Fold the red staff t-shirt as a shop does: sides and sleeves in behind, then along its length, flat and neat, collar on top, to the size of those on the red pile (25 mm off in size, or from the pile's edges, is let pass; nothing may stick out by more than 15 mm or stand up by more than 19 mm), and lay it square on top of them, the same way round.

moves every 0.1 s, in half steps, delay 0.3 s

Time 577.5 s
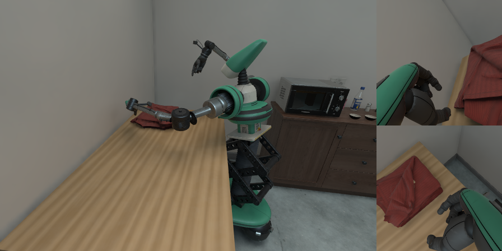C524 R513566628474573436466554576027t515518624i515576625m506543574r490540566l479539559e601558673 L412627575485585550524552418022t515479624i515428626m506456574r490460566l479460559e494601491

L480524504509506502500
L483522504509506502500
L488520505506504502500
L493510502
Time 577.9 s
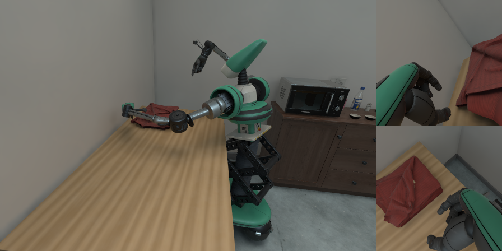C524 R513566628474573436466554576027t515518624i515576625m506543574r490540566l479539559e601558673 L406633576487581557519558421022t515479624i515428626m506456574r490460566l479460559e491608499

hold
L500498500
hold
Li500501500
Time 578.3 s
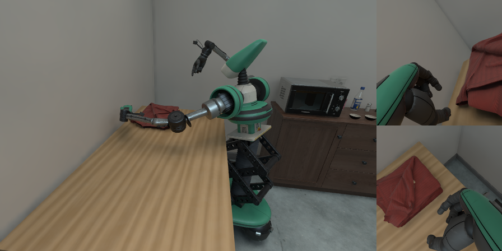C524 R513566628474573436466554576027t515518624i515576625m506543574r490540566l479539559e601558673 L404637577488579560516562423022t515479624i515428626m506456574r490460566l479460559e489611506

L502504501502502501500
L500508503
L500510506503502500500
L499508507503502500500t500499500
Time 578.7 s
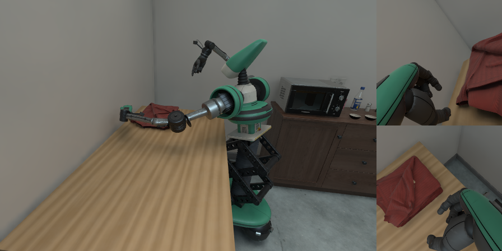C524 R513566628474573436466554576027t515518624i515576625m506543574r490540566l479539559e601558673 L404637577488579560516561423022t515479624i515428626m506456574r490460566l479460559e489611506

L499508507503502500500
L498508506502502501500
L500510506502502501500
L500510506503502500500
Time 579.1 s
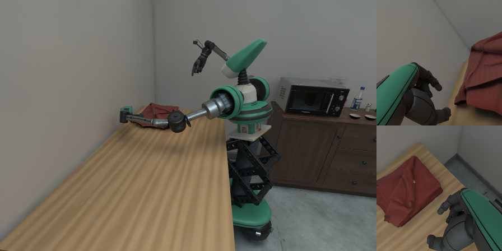C524 R513566628474573436466554576027t515518624i515576625m506543574r490540566l479539559e601558673 L404639579489578562514563424022t515479624i515428626m506456574r490460566l479460559e489612508

L500510506503502500500
L499508507
L501508508502502501500
L500508506504502501500
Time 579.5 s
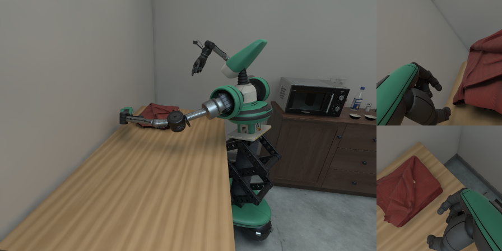C524 R513566628474573436466554576027t515518624i515576625m506543574r490540566l479539559e601558673 L404641580489577563513564424021t515478624i515428626m506456574r490460566l479460559e488613511

L500510506
L499510507503502500500
L501508508502502501500
L501508508502502501500
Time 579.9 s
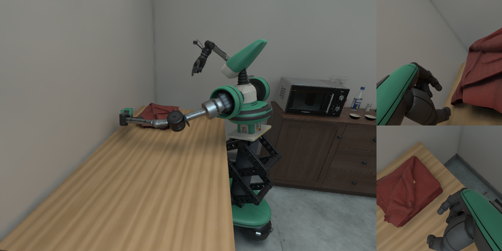C524 R513566628474573436466554576027t515518624i515576625m506543574r490540566l479539559e601558673 L404643581490575565512566425021t515478624i515428626m506456574r490460566l479460559e488613514

L502510507503502500500
L500508506503502500500
L501508508503502500500
L501508508503502500500
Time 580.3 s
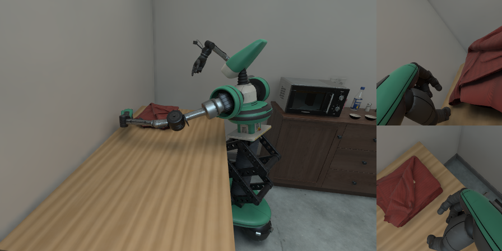C524 R513566628474573436466554576027t515518624i515576625m506543574r490540566l479539559e601558673 L404645583490574566510567426021t515478624i515428626m506456574r490460566l479460559e487614517

L501508508504502501500
L500508506
L502506507502502501500
L501508508502502501500
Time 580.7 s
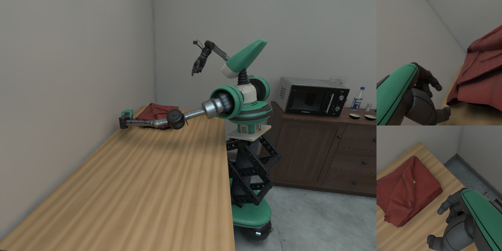C524 R513566628474573436466554576027t515518624i515576625m506543574r490540566l479539559e601558673 L404647585492573568509568428021t515478624i515428626m506456574r490460566l479460559e487614521

L501508508504502501500
L502506510
L502504510
L502504510
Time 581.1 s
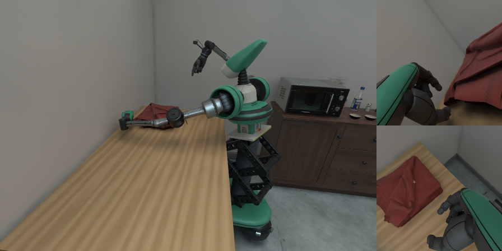C524 R513566628474573436466554576027t515518624i515576625m506543574r490540566l479539559e601558673 L404649586492572569508570429021t515478624i515428626m506456574r490460566l479460559e486613526

L501502511
L502500513
L502498513
L501500511
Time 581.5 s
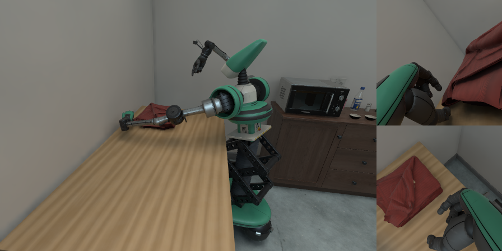C524 R513566628474573436466554576027t515518624i515576625m506543574r490540566l479539559e601558673 L404650588492571570508571430021t515478624i515428626m506456574r490460566l479460559e485611531

L499500510
hold
L502500501
hold
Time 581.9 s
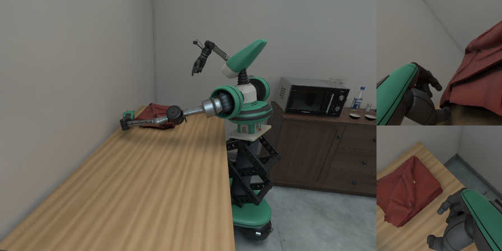C524 R513566628474573436466554576027t515518624i515576625m506543574r490540566l479539559e601558673 L404650591492571570508571430021t515478624i515428626m506456574r490460566l479460559e485611531

hold
hold
L500498500
hold
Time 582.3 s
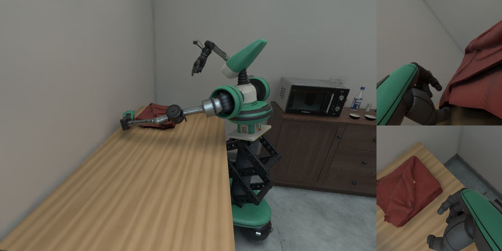C524 R513566628474573436466554576027t515518624i515576625m506543574r490540566l479539559e601558673 L404650591492571570508571430021t515478624i515428626m506456574r490460566l479460559e485611533

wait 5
L500498497
Le501502508
hold
hold
hold
L498500499
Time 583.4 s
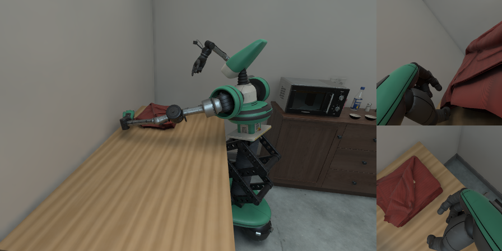C524 R513566628474573436466554576027t515518624i515576625m506543574r490540566l479539559e601558673 L404649591492570571507571430021t515478624i515428626m506456574r490460566l479460559e485611533

hold
Le502502507
hold
hold
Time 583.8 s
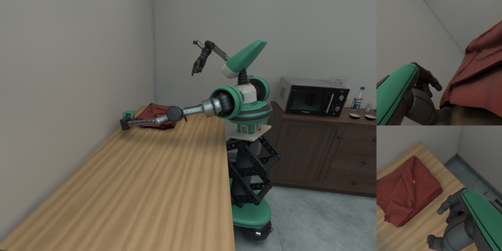C524 R513566628474573436466554576027t515518624i515576625m506543574r490540566l479539559e601558673 L404650591492571570508571430021t515478624i515428626m506456574r490460566l479460559e485611534

L499498502
L499496504
L502496507
L502498507
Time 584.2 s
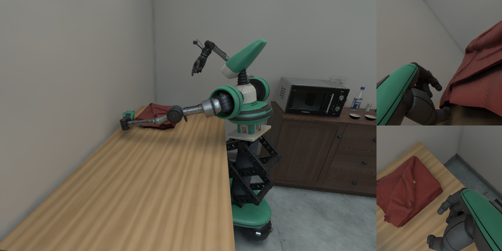C524 R513566628474573436466554576027t515518624i515576625m506543574r490540566l479539559e601558673 L404650592493571570508571430021t515478624i515428626m506456574r490460566l479460559e485611534

L502498507
L500498506
L499496504e502498507
L499494502e500496506
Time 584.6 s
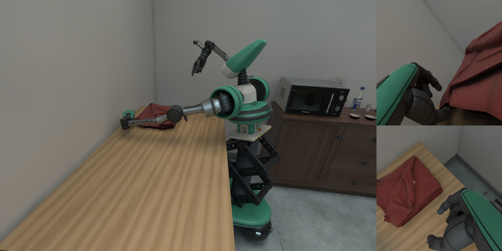C524 R513566628474573436466554576027t515518624i515576625m506543574r490540566l479539559e601558673 L404650593493571570508571430021t515478624i515428626m506456574r490460566l479460559e485610535

L500492503e500496506
L500494500
hold
hold
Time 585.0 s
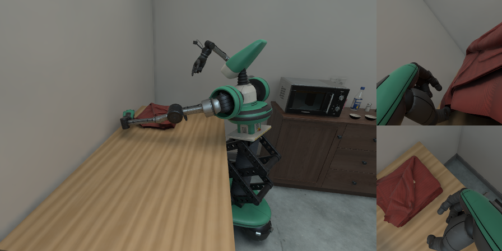C524 R513566628474573436466554576027t515518624i515576625m506543574r490540566l479539559e601558673 L404649594493570571508571430021t515478624i515428626m506456574r490460566l479460559e485611535

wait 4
L501500498t500499500i500501500
L500502497t500494499i500506499m500500499r500500499e509518505
L500504497t500498500i499503500m500500501r499500500e507518504
L501506496t500495500i499505500m500500501r500500501e504508501
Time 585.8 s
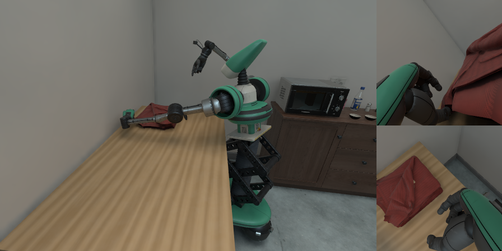C524 R513566628474573436466554576027t515518624i515576625m506543574r490540566l479539559e601558673 L404649594493571570508571430021t515478624i515428626m506456574r490460566l479460559e485610536

L501502496i500504500m500500501r500500501e503496497
L503502497t500496500i500506500e503496497
L502504494t500496500i501506500e503498497
L501504493t500496500i500505500e503500497
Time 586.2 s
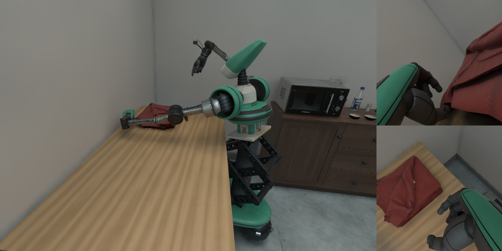C524 R513566628474573436466554576027t515518624i515576625m506543574r490540566l479539559e601559673 L404650593492571570508571430016t515475624i515432626m506457574r490460566l479460559e486613536

Lt500496500i501506500e501500498
Lt500496500i500505500e501500498
Lt500496500i501505500e503500497
L500500497t500495500i501506500e504500498
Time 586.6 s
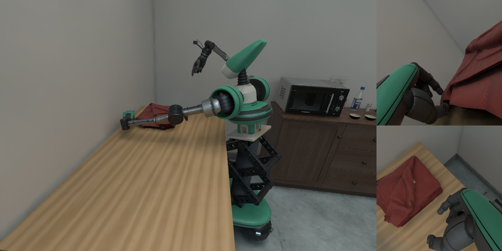C524 R513566628474573436466554576027t515518624i515576625m506543574r490540566l479539559e601558673 L404650592493570571508571430007t515470624i516438626m506457574r490460566l479460559e486612535

Lt500495500i501507500e503500500
L500498500t500494500i501507499e503500500
Lt500493500i501509498e502498501
Lt500494499i501506498e502498501
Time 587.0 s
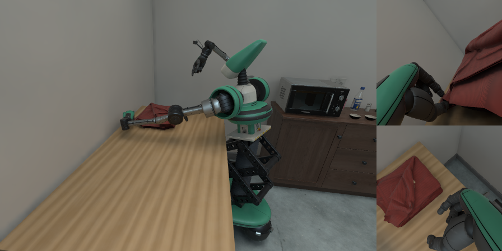C524 R513566628474573436466554576027t515518624i515576625m506543574r490540566l479539559e601559673 L404651592493571570508571430002t515467625i516443626m506457575r490460566l479460559e486612535

Lt500491499e503500500
Lt500492499i500502499e503500500
Lt501490497i501508498m500500499r500500499e503500500
Lt501485494i502515495m500500497r500500497l500500497e502498501
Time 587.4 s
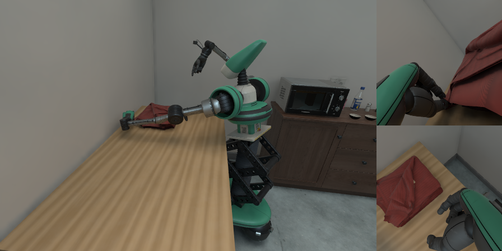C524 R513566628474573436466554576027t515518624i515576625m506543574r490540566l479539559e601559673 L404650592493570571508571430000t515463626i517448626m506457575r490460566l479460559e485612535

Lt502483493i503519493e503500500
Lm500500497r500500497e503500500
Lm500500497r500500497l501499498e503500500
Lt502483494m500500497r500500497l501499498e503498500
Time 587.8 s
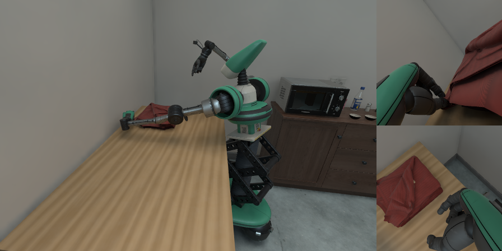C524 R513566628474573436466554576027t515518624i515576625m506543574r490540566l479539559e601559673 L404651592493571570508571430000t514461625i516447626m506457574r490460565l479460559e485612535

Lt504484495m500500497r500500497l501499498e503498500
Lt505490497m500500497r500500497l500500498e503500500
Lm500500497l500500498e503500500
Lm500500497r500499497l500500498
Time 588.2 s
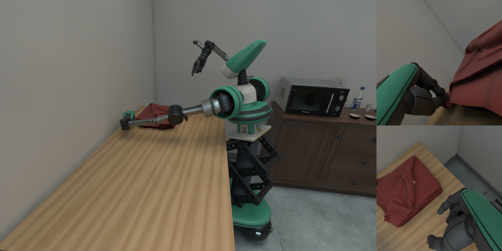C524 R513566628474573436466554576027t515518624i515576625m506543574r490540566l479539559e601559673 L404650592493571570508571430000t511452622i522456623m506456570r490460562l479460555e485612535

L500498500m500500497l500500498
L500494500l500499498
L501492498m500500497r500499499
L503490497
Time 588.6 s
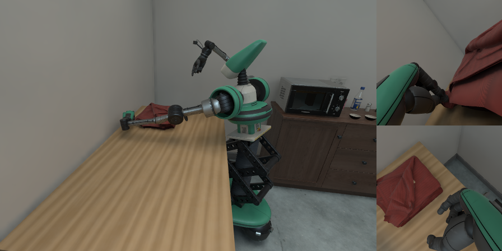C524 R513566628474573436466554576027t515518624i515576625m506543574r490540566l479539559e601559673 L404651592493571570508571430000t511449622i522458623m506456567r490460559l479459553e486612535

L504488498m500499497r499499499
L504486498499498502500r499499499
L505486497
L505484497500500500500r500499499
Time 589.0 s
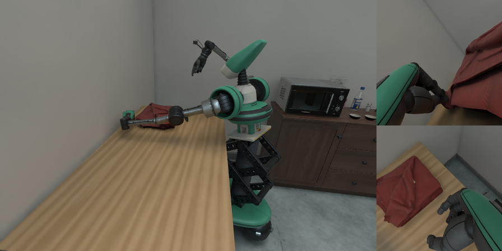C524 R513566628474573436466554576027t515518624i515576625m506543574r490540566l479539559e601559673 L404649591493571570508571430000t511449622i522458623m506455564r490459557l478458551e487615537

L503482497
L503484497
L505486497
L505486497
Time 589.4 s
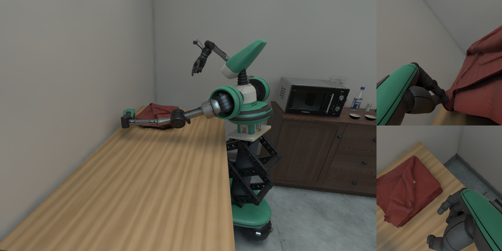C524 R513566628474573436466554576027t515518624i515576625m506543574r490540566l479539559e601559673 L405646591492571570508570429000t511449622i522458623m506454563r490458556l478458551e489620539

L504486498
L503486500
L503490500
hold
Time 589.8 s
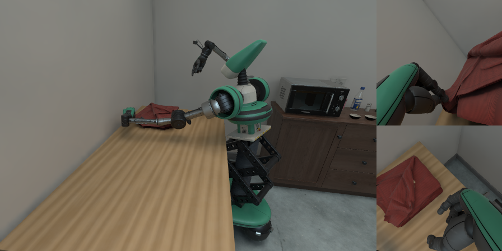C524 R513566628474573436466554576027t515518624i515576625m506543574r490540566l479539559e601559673 L406643590492571570508570429000t511449622i522458623m506454563r490457556l478458551e490622540

L501498498
hold
hold
hold
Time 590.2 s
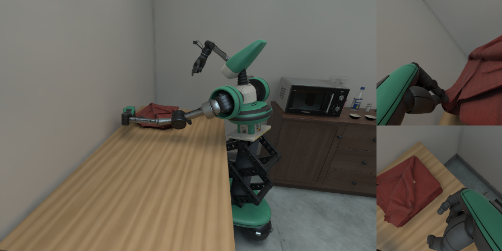C524 R513566628474573436466554576027t515518624i515576625m506543574r490540566l479539559e601559673 L406641590492571570508571430000t511449622i522458623m506454563r490457556l478458551e491623541

L503496500
L507492498
L510490498497500500500
L510488498
L510486498
L511488496498500499500
